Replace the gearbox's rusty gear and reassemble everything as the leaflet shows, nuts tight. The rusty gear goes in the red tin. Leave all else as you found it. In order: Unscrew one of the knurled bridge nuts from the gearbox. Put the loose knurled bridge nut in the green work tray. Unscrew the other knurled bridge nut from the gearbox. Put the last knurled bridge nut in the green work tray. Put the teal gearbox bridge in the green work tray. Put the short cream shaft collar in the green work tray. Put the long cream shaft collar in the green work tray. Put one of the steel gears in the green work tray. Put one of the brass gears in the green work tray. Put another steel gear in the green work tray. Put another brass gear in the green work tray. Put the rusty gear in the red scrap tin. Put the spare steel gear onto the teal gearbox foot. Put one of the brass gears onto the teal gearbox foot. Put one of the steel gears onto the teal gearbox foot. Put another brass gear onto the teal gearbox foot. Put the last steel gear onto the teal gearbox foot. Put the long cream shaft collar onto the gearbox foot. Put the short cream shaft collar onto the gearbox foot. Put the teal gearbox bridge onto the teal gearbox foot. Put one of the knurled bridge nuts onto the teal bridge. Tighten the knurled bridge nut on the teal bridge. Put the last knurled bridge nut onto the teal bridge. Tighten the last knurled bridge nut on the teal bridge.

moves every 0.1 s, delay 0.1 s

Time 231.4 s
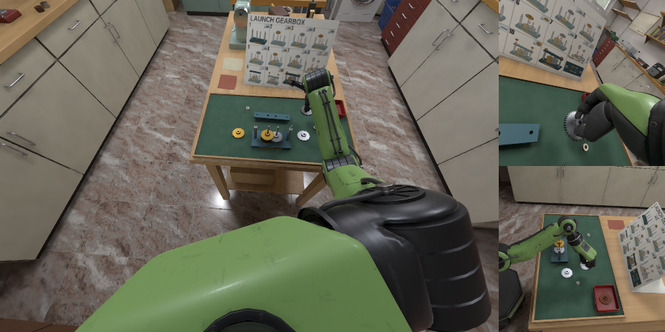C563 R564632391500600501558499581010t515535624i525560625m506560625r490542556e569611302

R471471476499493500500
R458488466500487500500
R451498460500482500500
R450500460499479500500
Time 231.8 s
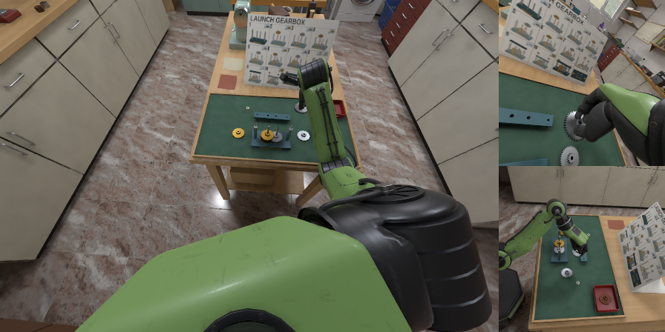C563 R551621380500600501548499588010t515535624i525560625m506560625r490542556e566612302

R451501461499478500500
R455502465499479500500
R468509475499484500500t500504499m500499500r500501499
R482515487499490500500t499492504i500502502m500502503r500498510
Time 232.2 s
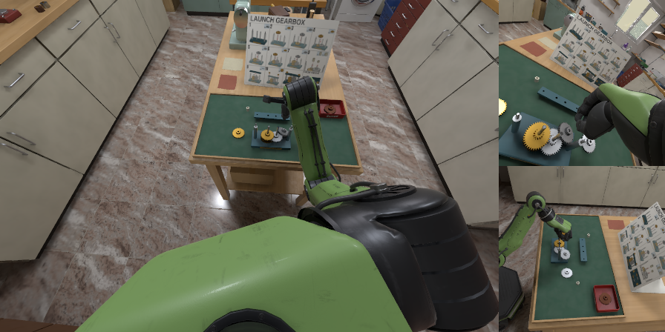C563 R533622364500600501519499598000t516545621i523554623m506554622r490542556e557621293

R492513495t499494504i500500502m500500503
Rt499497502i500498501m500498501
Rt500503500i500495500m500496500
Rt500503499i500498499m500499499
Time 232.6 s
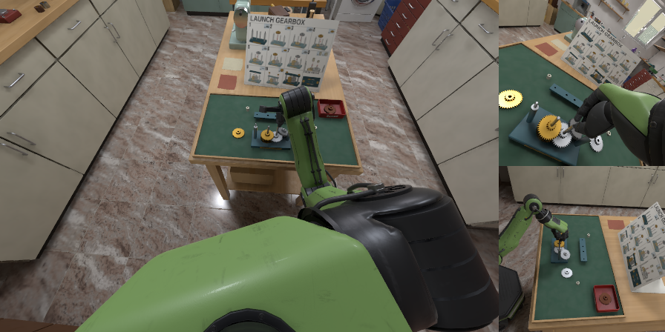C563 R530626362500600500514500599000t515540624i524554625m506553625r490540566e554624288

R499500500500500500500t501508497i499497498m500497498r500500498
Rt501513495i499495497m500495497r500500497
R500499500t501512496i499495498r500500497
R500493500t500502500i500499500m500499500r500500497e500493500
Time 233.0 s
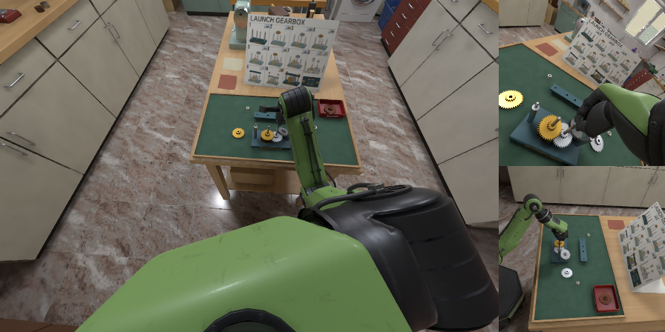C563 R530626362500600500514500599000t515544623i524552624m506551624r490540564e554624288

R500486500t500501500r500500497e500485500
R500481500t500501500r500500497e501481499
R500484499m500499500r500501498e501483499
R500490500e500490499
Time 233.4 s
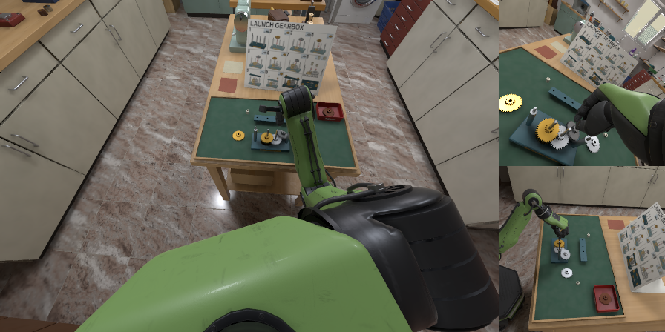C563 R530625362500600500514500599000t515543624i524553625m506552624r490540560e554625288

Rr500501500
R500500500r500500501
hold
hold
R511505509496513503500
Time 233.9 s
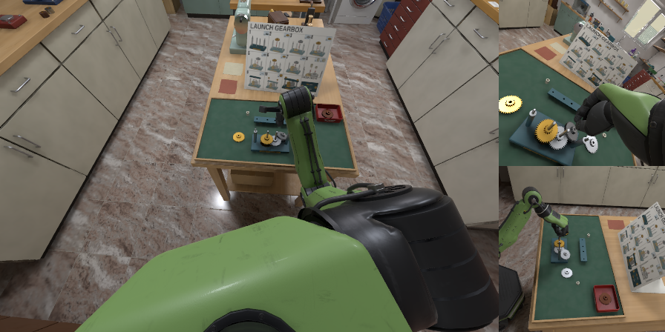C563 R530626362500600500514500599000t515543624i524553625m506552625r490541560e554624288

R522511518492526507500t500496500i500504500m500504500r500500502
R527516523489533508500t500488501i501510501m500511501r500499504
R527519523488533507500t500484501i501513501m500514501r500499505
R520525516488530506500i500510500m500511500
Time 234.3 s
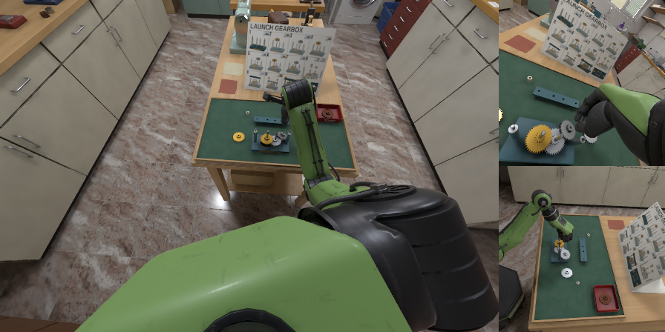C563 R537630368491599491542512590003t515539624i524557625m506557625r490541562e557620294

R512531508487526505500
R506531503487524504500
R503526502487523503500
R502515501492515502500
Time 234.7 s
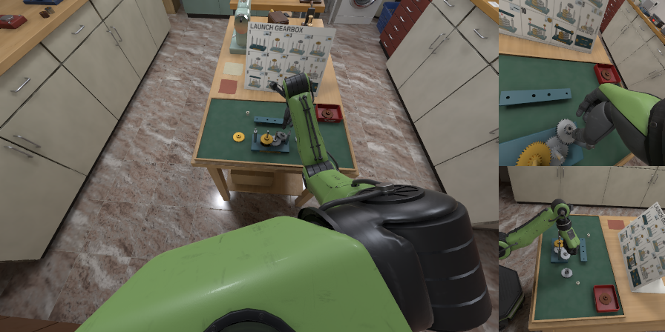C563 R542642372478595478572531562025t515527625i524567625m506567625r490540566e555616301

hold
R501500499500500500500
hold
hold
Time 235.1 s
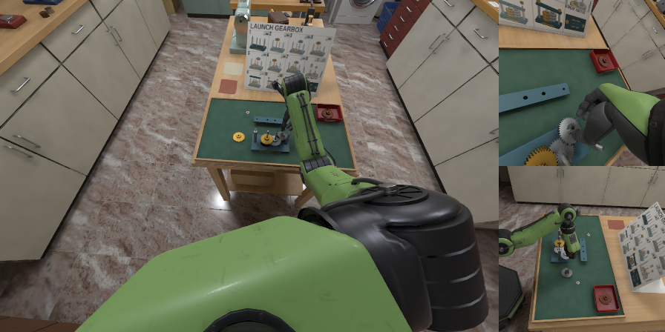C563 R542645372473593474579537549025t515527625i524567625m506568625r490540566e553615304

hold
hold
hold
R497509498499501501500t500501499i500499500m500498500
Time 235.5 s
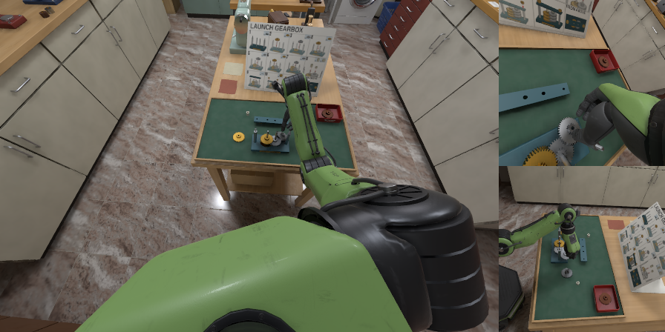C563 R542646372473593474579536550025t515527625i524567625m506568625r490540566e553615303

R494517496498503501500
R494517496497505501500t500501500
R496510498497507501500
R498506499497508501500
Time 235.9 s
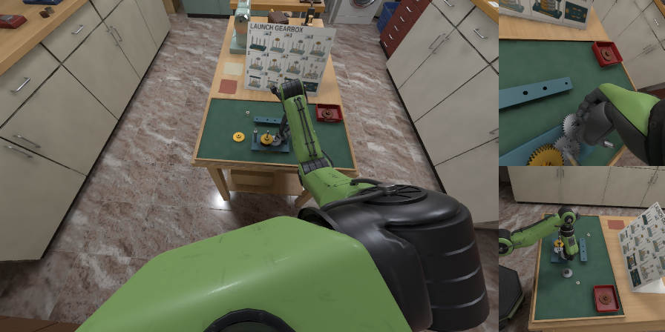C563 R540651371470592473581539544023t515528624i524566625m506566625r490540566e552616302

R499505498497507500500
R499504498498504500500
R499501499499502500500
hold
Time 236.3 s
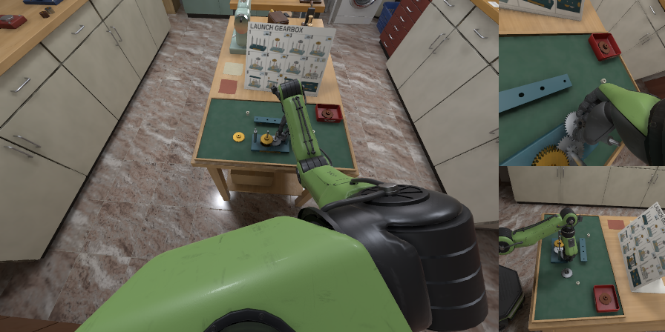C563 R539653370468591472584541536023t515528624i524566625m506566625r490540566e550615304

hold
Rt500504500i500497500m500497500
R500502500i500496500m500496500
Rt500505500i500496500m500496500
Rt500505499i500496500m500496500
